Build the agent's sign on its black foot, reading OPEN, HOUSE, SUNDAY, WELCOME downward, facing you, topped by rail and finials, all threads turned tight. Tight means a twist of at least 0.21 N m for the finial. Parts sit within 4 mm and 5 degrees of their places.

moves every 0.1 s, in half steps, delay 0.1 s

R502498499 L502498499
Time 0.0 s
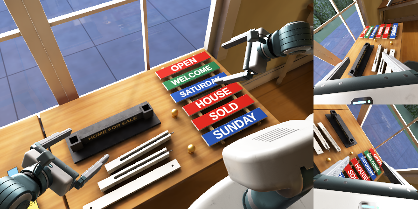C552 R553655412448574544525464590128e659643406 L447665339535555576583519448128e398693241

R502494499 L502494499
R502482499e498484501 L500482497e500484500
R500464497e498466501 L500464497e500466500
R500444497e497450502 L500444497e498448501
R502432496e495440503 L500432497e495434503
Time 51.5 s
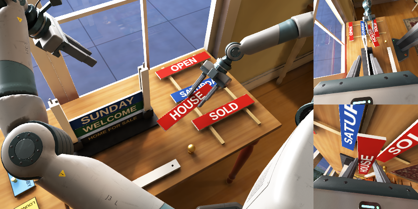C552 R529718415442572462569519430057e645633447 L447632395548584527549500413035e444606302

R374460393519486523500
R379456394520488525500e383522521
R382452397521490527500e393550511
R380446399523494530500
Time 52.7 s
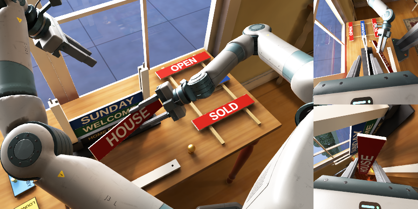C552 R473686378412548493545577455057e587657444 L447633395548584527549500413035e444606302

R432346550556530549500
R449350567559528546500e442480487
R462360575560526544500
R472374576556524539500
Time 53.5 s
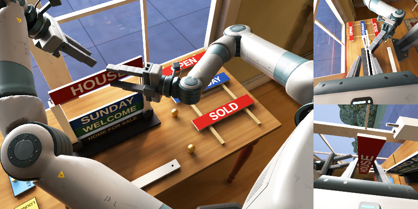C552 R457648397405502530501600498057e575653442 L447632395548584527549500413035e444606302

hold
hold
hold
R502514499e502504499 L503524498
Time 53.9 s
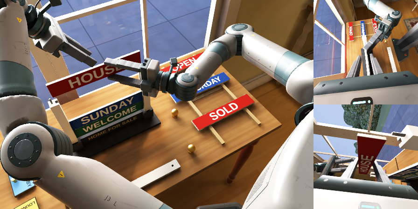C552 R456647400405500531500600499057e576653443 L447632395548584527549500413035e444606302

R500530500 L503550498
R500542500 L503576498
R500544500 L502588499
R502540499 L502592499
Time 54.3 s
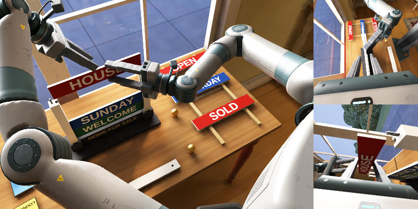C552 R456652400405500531500600499057e577655442 L448640395548584527549500413035e442612300

R503536498 L503590498
R503524498 L503582498
L503572498
L503550498
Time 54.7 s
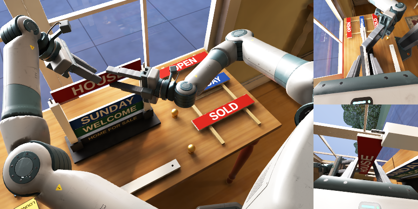C552 R456658400405500531500600499057e578659441 L448655395548584527549500413035e440621298

hold
L502510496
hold
hold
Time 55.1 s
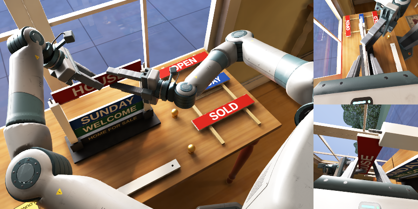C552 R456658401405500531500600499057e578659441 L448660395548584527549500413035e440623297

hold
L502498499500500500466
hold
hold
R500498497503500500500
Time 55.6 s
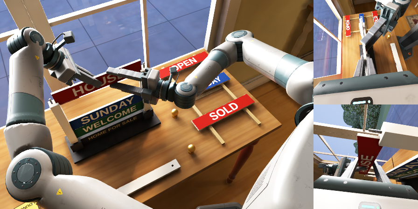C552 R456658401405500531500600499057e578659441 L448660395548584527549500413009e440623298

hold
hold
R500498497502500499519
hold
hold
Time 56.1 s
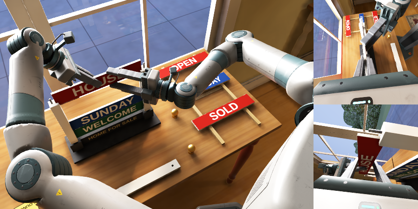C552 R456658400405500531500600500072e578659441 L447660395548584527549500413009e440623297

hold
R503498498
hold
hold
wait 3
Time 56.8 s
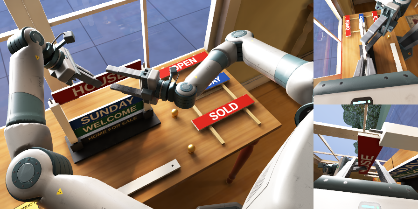C552 R456658400405500531500600500076e578659441 L448660395548584527549500413009e440623298

R504498495 L502502496
R522496479 L502520496
R541488468497500500500e503500500 L502544496e502520503
R552458483490502492500e506464513 L502576499
R552422512481506484500e512422528 L500600500
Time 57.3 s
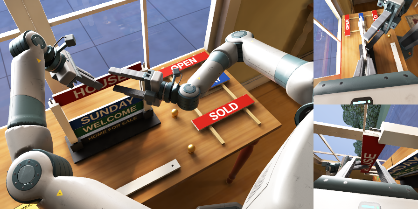C552 R461657397405502531501600498076e579658442 L447665395548584526549500413009e440626297

R547398550474508474500e528380539 L502608499
R544390579469510470503e548360544 L502598499
R554398604469510470500e581362543 L502578499500500500500
R568416618468510471500e612382538 L503556498
